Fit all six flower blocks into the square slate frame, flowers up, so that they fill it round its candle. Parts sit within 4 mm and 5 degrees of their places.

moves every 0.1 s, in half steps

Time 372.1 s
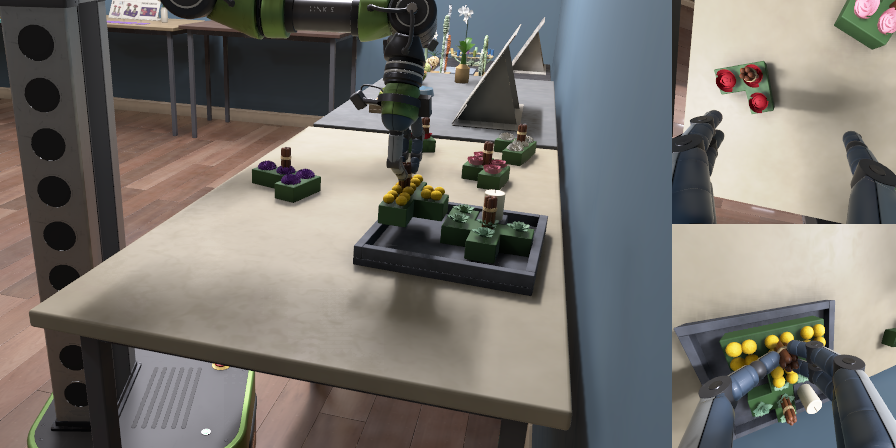C521 R529577516512596526536471588008t500488643i512512645m488514645e443509531 L540572651509600499492500400126t500575645i512426647m488426647e452504654

R494506501496502499500
R496508501
R496510501
R498510500500500500500
R498510500
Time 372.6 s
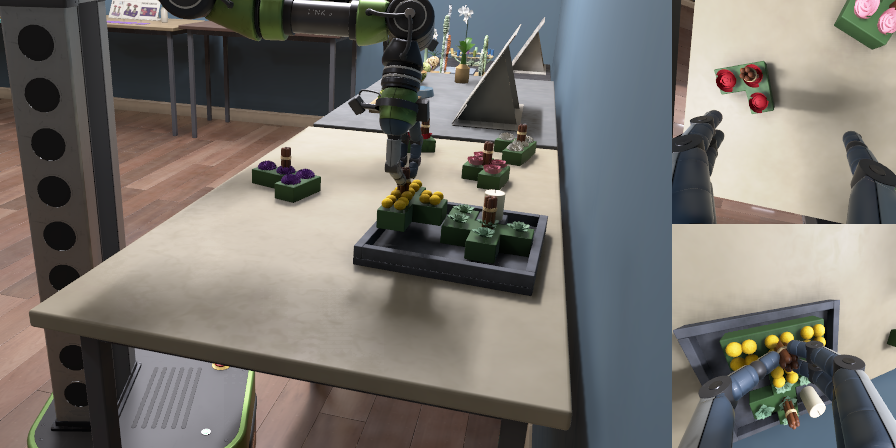C521 R528579516513596524537472589008t500488643i512512645m488514645e443509532 L540572651509600499492500400126t500575645i512426647m488426647e452504654

R498510500
R498510500
R498510500
R498508500
R498508500
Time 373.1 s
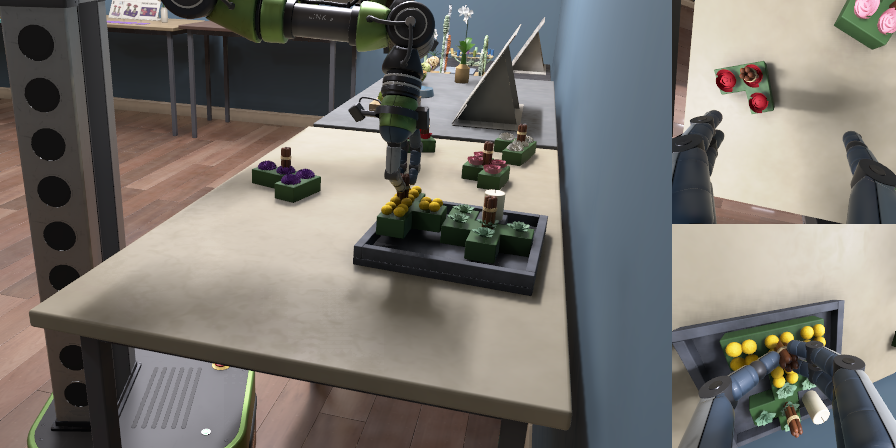C521 R528582516513596525537472589008t500488643i512512645m488514645e443509532 L540572651509600499492500400126t500575645i512426647m488426647e452504654

R498510500
R496510501
R496510501
R498510500
R498510500
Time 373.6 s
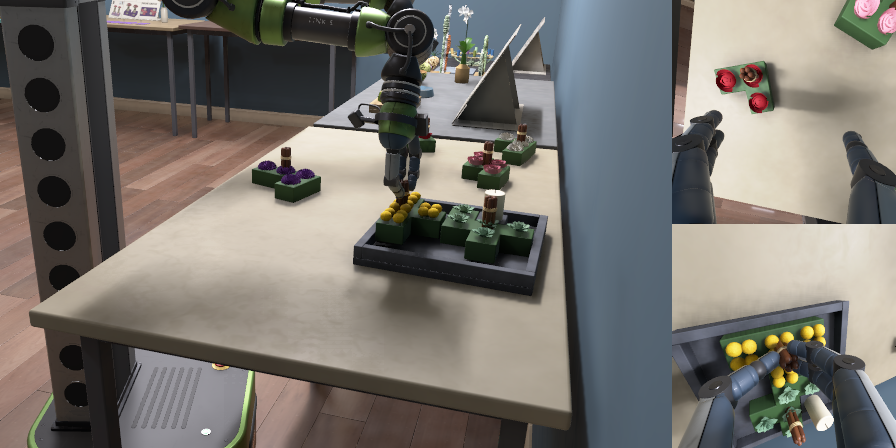C521 R528585516513596525537472589008t500488643i512512645m488514645e444508532 L540572651509600499492500400126t500575645i512426647m488426647e452504654

R498510500
R498508500
hold
hold
hold
